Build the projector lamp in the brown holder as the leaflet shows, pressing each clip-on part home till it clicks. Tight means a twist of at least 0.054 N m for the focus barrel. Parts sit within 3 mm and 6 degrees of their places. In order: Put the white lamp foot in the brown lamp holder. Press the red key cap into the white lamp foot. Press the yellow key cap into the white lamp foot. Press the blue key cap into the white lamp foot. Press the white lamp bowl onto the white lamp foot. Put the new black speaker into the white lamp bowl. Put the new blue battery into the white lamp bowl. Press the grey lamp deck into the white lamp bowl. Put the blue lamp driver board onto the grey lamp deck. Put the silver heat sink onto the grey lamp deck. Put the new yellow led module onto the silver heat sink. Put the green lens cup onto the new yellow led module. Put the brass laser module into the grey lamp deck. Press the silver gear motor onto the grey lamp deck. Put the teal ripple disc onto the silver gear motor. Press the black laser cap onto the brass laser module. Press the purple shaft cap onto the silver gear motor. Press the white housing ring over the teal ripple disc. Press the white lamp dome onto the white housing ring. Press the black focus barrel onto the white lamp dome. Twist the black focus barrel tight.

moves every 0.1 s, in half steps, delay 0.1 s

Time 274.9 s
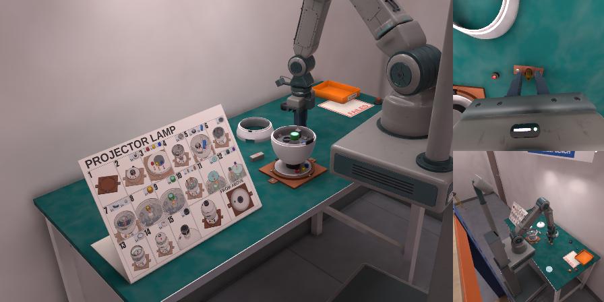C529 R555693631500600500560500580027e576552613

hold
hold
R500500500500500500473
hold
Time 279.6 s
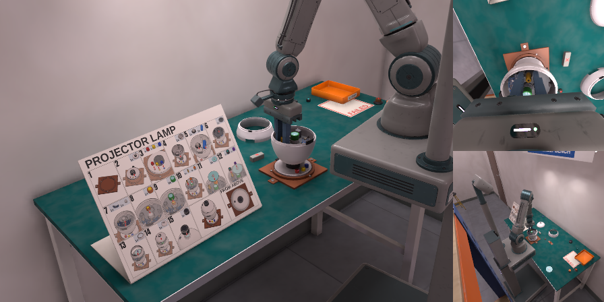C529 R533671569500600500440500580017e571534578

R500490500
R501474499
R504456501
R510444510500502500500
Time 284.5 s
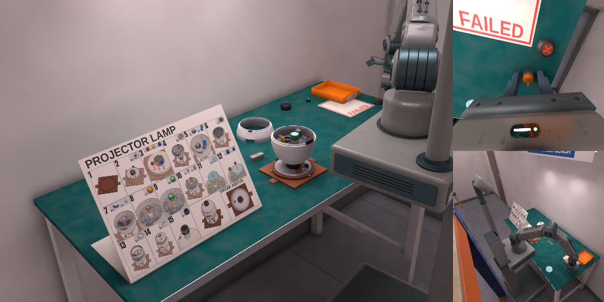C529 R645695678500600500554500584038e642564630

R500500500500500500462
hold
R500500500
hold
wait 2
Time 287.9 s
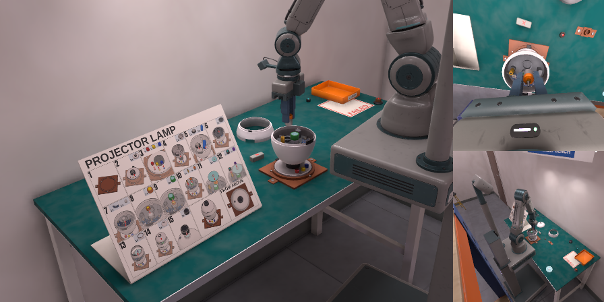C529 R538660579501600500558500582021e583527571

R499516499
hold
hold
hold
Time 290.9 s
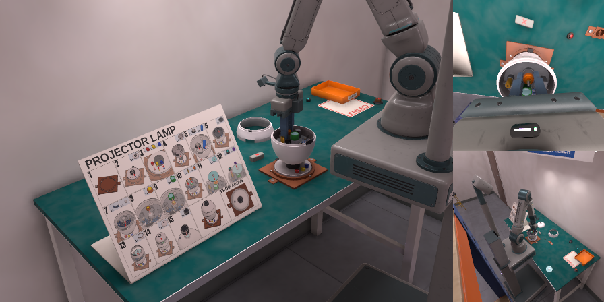C529 R538671579500600500557500582021e573532575

R500500503500500500506
R500500500
hold
R500490500
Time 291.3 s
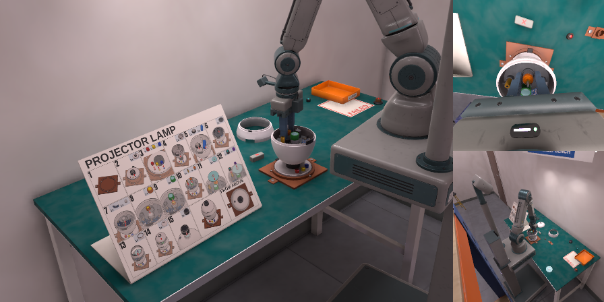C529 R538671579500600500557500582027e573532575

R500474500
R500452500
R500436500
R510436513
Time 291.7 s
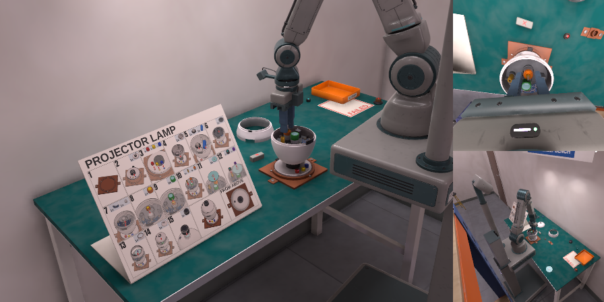C529 R537662579500600500557500582027e581528572

R527452535
R549476561
R571496585
R586512595
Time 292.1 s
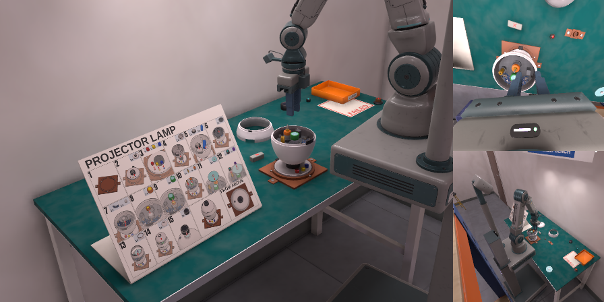C529 R547656591500600500557500582027e592524572

R595524592
R596530588500500500500
R600532583
R604532579
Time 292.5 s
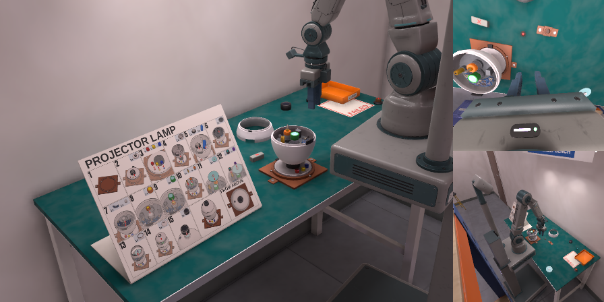C529 R570662611500600499557500582027e597525582

R610534573
R613534565
R617536555
R621538542
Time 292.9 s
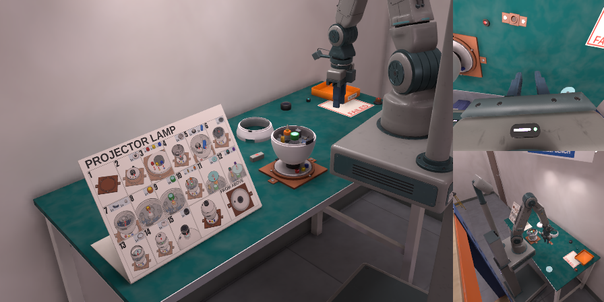C529 R594670624500600500557500582027e606529594

R625540532
R626542525
R625544521
R620546514
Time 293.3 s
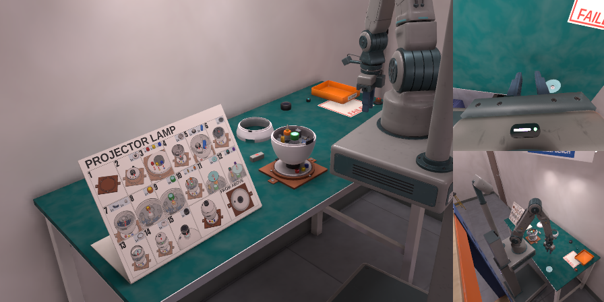C529 R620679629500600500557500582027e620534605

R613546507
R599542504
R582536502
R562530499
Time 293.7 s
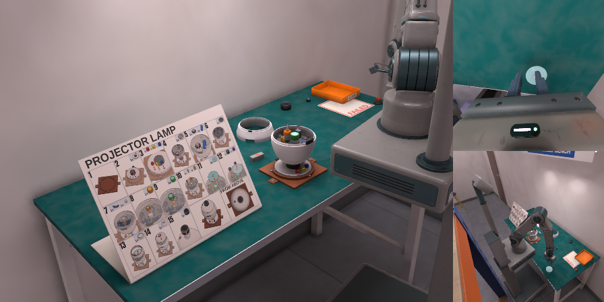C529 R638687630500600500557500582027e636542612

R544520498
R525512500
R511504500
hold
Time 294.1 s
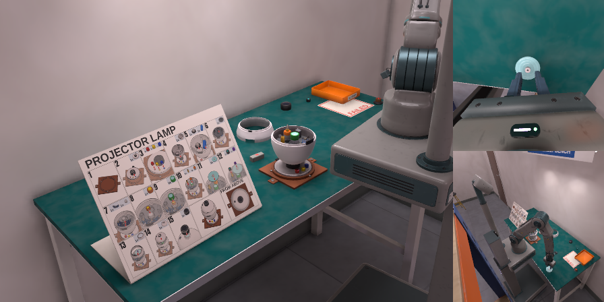C529 R644690629500600500557500582027e641545614

hold
hold
R496514499
R493530499
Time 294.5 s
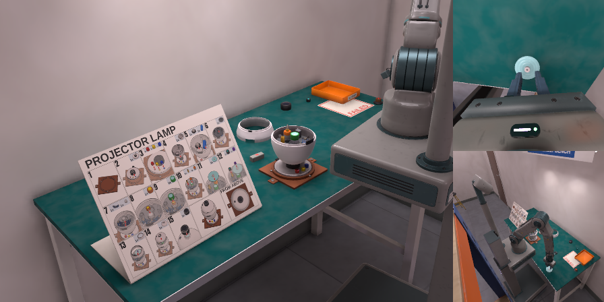C529 R644691629500600500557500582027e640545614

R494536500
R500532500
R501522499
R499514499
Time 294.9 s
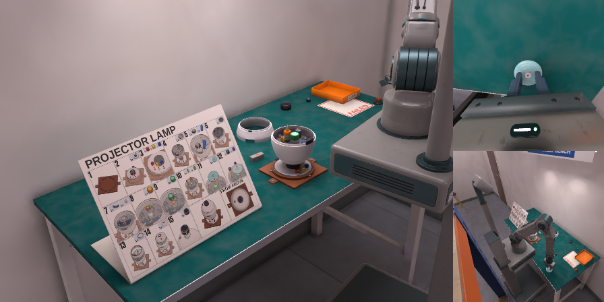C529 R643697629500600500557500582027e639551621

hold
R500502500
hold
R500500500500500500473
hold
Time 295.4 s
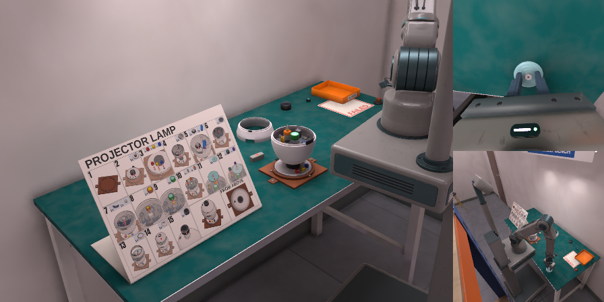C529 R643698629500600500557500582027e639552621

R500500500
hold
hold
hold
R497484500
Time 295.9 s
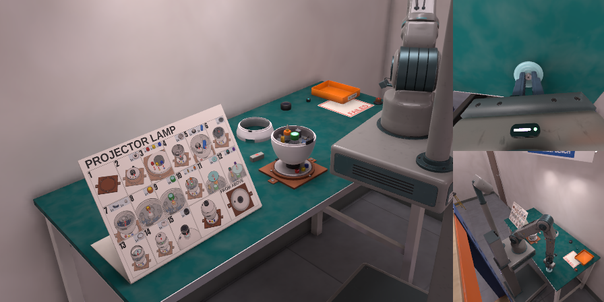C529 R643698629500600500557500582012e639552621

R489466500
R469452500
R443448501
R412444501
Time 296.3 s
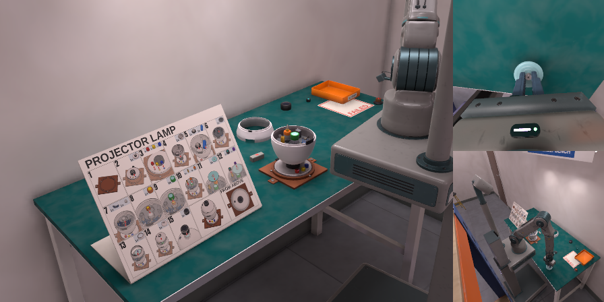C529 R637689629500600500557500582012e634544615

R391442497
R380442492
R378446488499502501500
R377450481
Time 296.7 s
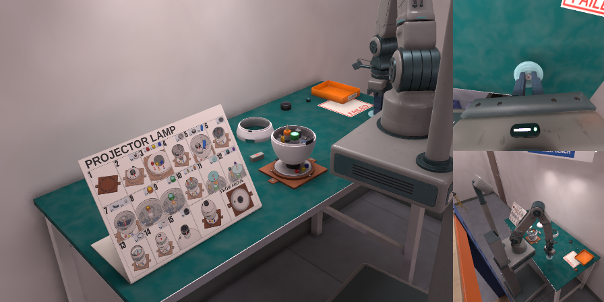C529 R613677628501600500558500582012e617534604

R377454478
R376456469500500500500
R379456461500502500500
R383458448
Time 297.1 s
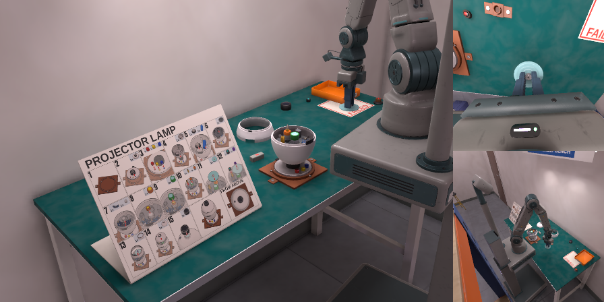C529 R587668622501600500559499581012e603528591

R389460439
R393462430
R397464422
R403466417499502501500
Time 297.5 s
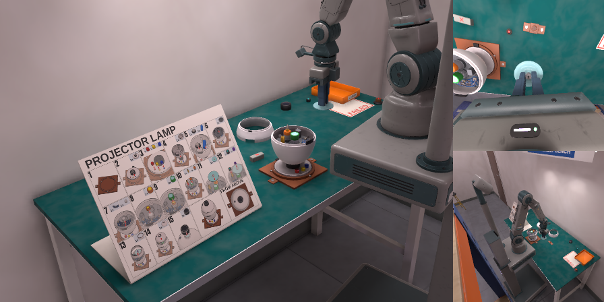C529 R565659608501600500559499581012e597524578

R405472414
R412484415e477500478
R421498418
R437506427
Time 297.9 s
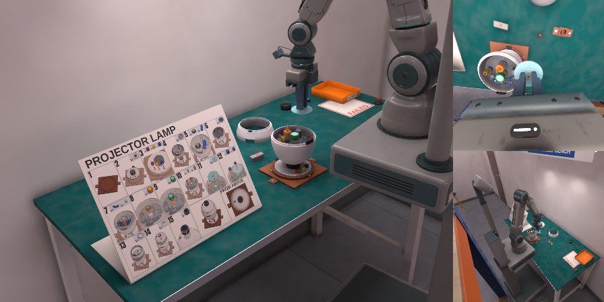C529 R545656588501600500560500580012e592524572

R450510437500502500500
R464508454
R476508471
R490504487
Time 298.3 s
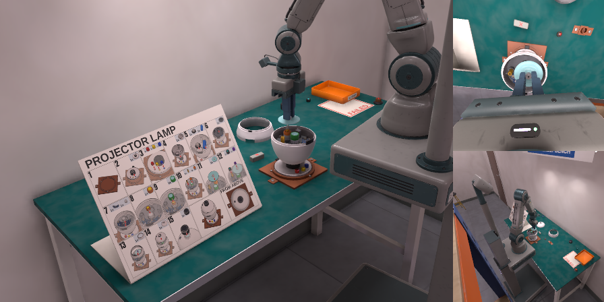C529 R538657579501600500561499580012e585526570

hold
R500500500
R500500500
hold
R500506500
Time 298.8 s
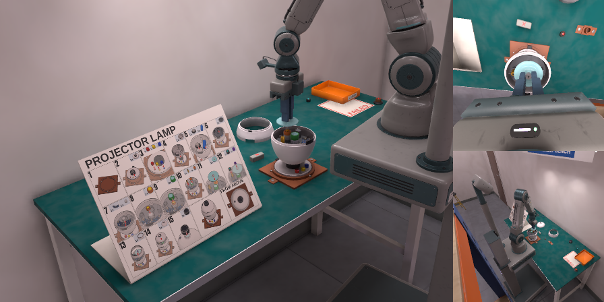C529 R538658579501600500561500580012e585526570

R501512501
R501516501
R500518500
R500518500
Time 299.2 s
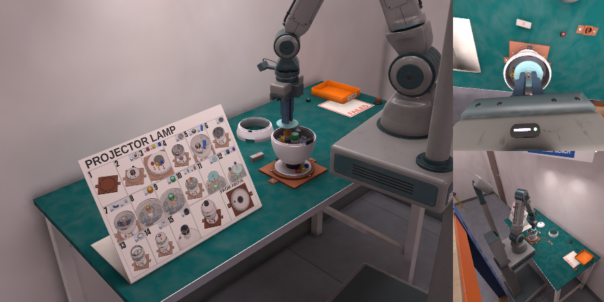C529 R538660579501600500560500580012e582527571

R500516500
R500514500
R500512500
R500508500
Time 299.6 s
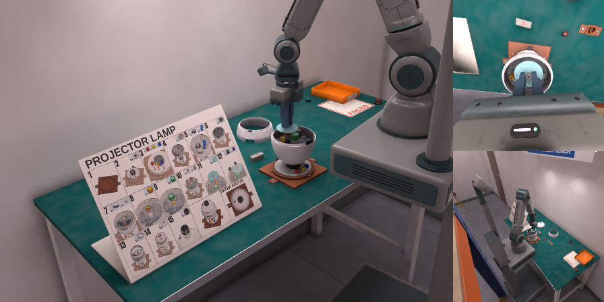C529 R538663579501600500560500580012e579528572

hold
hold
R501502501500500500510
R501502501500500500507
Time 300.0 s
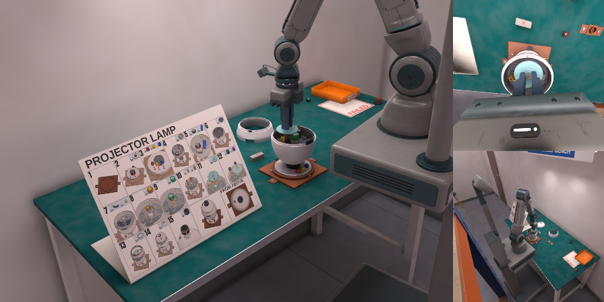C529 R538664579501600500560500580022e579529572

hold
R500500500
R500490500
R500474500
R503460508500502500500
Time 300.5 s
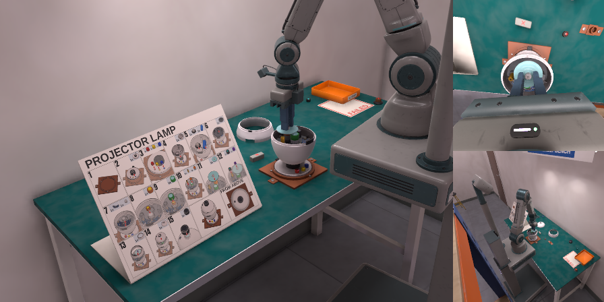C529 R538663579501600500560500580019e581528572

R507456524500504500500
R515468556500508500500
R524492593499514499500
R531512617499518499513
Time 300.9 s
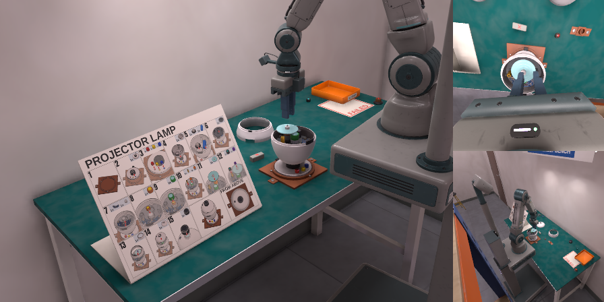C529 R541656590501600500565500576019e588526573

R536522624500520500500
R536526624501520501500
R537528622501520501500
R536530624500518500500
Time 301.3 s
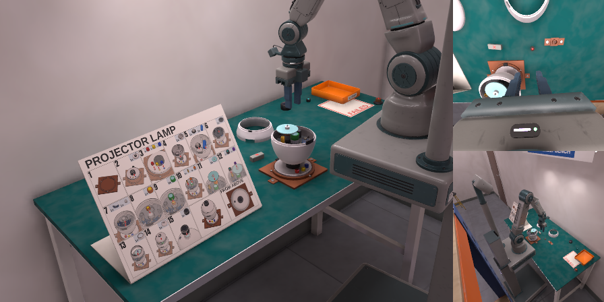C529 R547660613500600499574500567032e587530587

R536530624500518500500
R534530623501520499500
R534530623503520500500
R534532620503520500500
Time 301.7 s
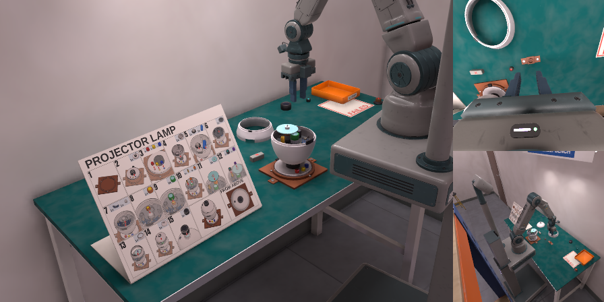C529 R555667639501600499583500556032e587538602

R536532621501518501500
R533534621500518500500
R534538620500520500500e515562573
R534540620501520499500e517568572
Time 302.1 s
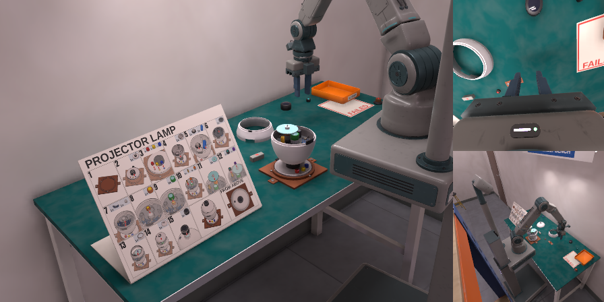C529 R563675667501600499591500542032e589550618

R534542620503518500500e515572568
R531542614501518501500
R530544604501516501500
R525540592501514501500
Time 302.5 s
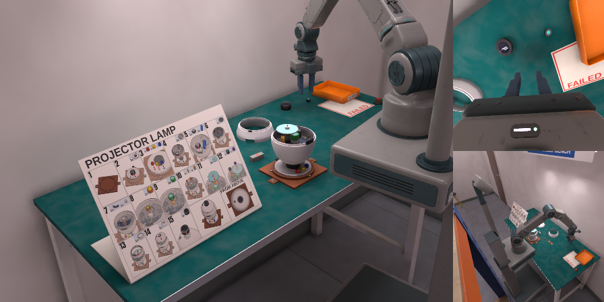C529 R569682689500600499595500531032e592566631

R520534575503512500500
R515526556501510499500
R511518541500506500500
R506510525501504501500
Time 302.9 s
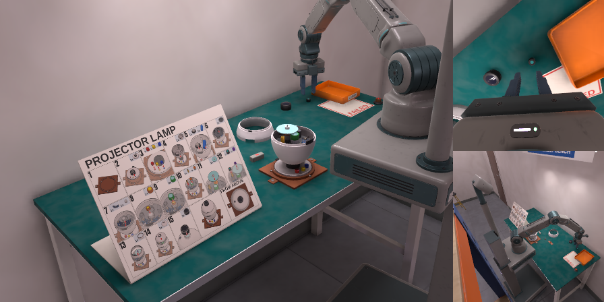C529 R573689703501600499597500523032e594578638

R502504510
hold
hold
hold
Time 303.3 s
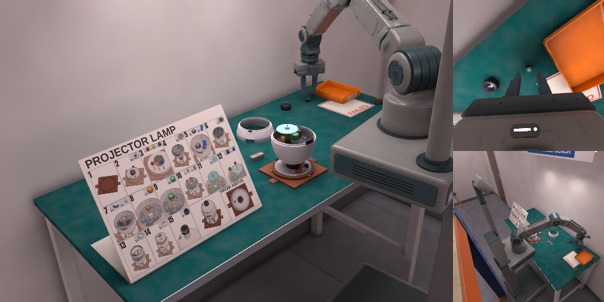C529 R574690706500600500597500522032e594579638

R501514501
R501528501
R501534501
R499530501
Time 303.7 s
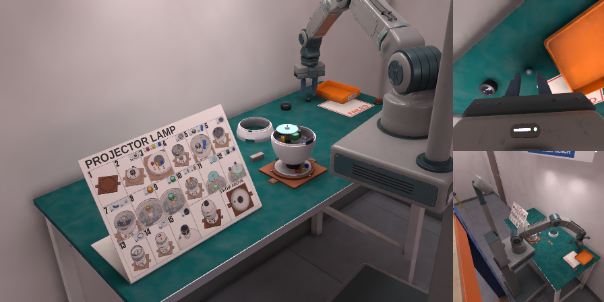C529 R574695706500600500597500522032e594582640

R500522500
R500514500
hold
R500502500
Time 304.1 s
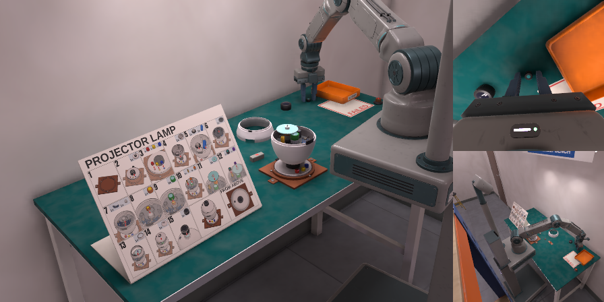C529 R574698706500600500597500522032e593584640

R500500500500500500468
hold
hold
hold
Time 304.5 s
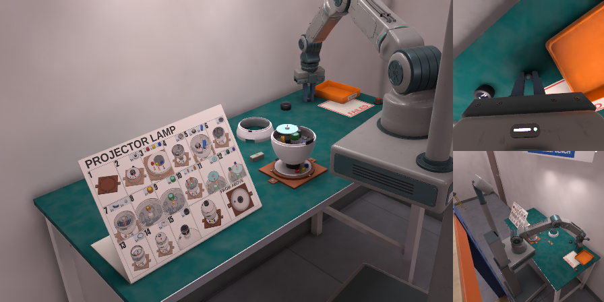C529 R574698706500600500597500522017e593585640

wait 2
R499484496
R497468492
R491456472500504500500
R484452448499508499500
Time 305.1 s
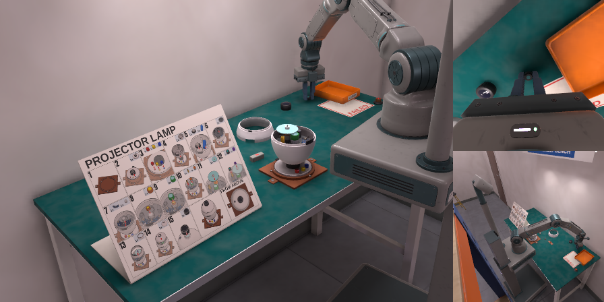C529 R574694705500600500598500522017e593579638

R476448418499510499500
R469448397500514500500
R467450385500516500500
R466452383499516499500
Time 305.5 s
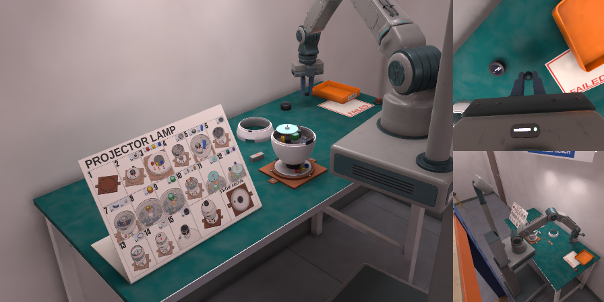C529 R568683687500600500599500513017e589560626

R466454383499516499500
R464456382499516499500
R464460379499516499500
R464462379497516500500
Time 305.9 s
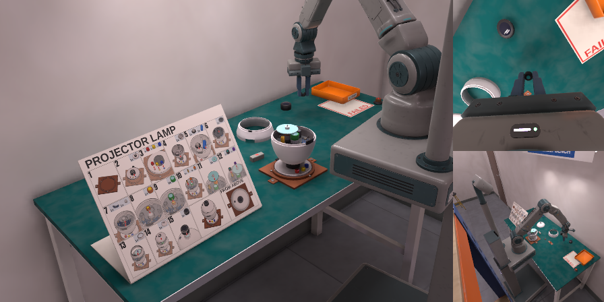C529 R561674662501600500600499502017e583545610

R464464379499516501500
R464466379500516500500
R464466379499516499500
R464468379499516499500
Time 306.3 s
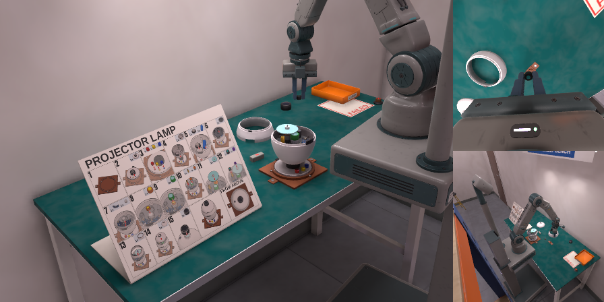C529 R552666633500600500599500488017e581535592

R464468379499516499500
R463468378500516500500
R463468378500516500500
R466470377499516501500
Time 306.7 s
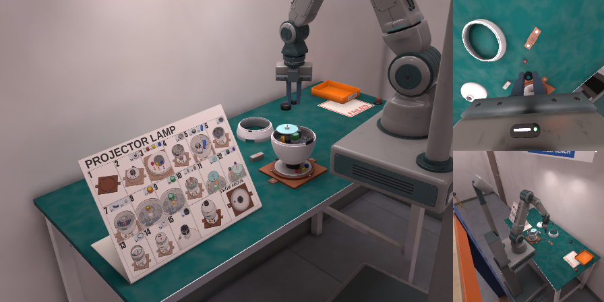C529 R545659607500600500597500477017e582528574

R464476376497516500500
R463482378499516499500
R464486385499516499500
R469492394500514500500
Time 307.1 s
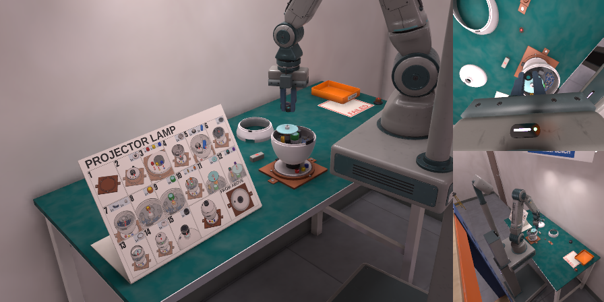C529 R538655585501600500594499467017e584525562

R477504417499510501500
R485516444499508501500
R491524472
R497524489
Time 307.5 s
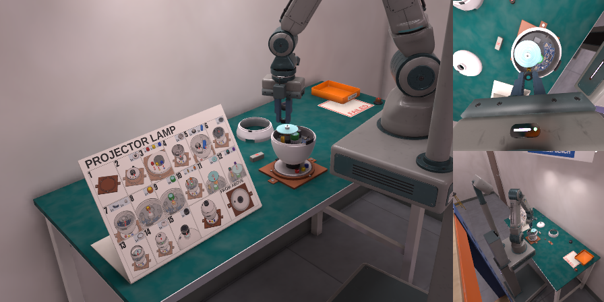C529 R534657569500600500592500460017e581526557

R500514497
R500504500500500500500
hold
hold
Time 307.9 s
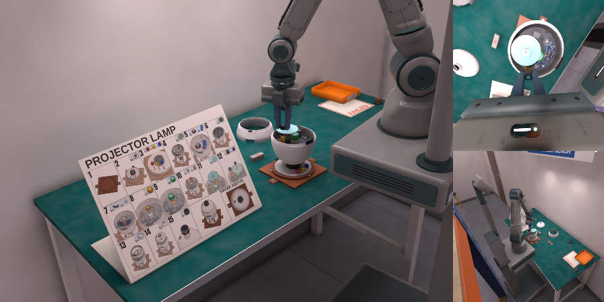C529 R533659568500600499592500460017e579527557

R500504503
R500506503500500503500
R500512503
R500516500500500503500
R500520500
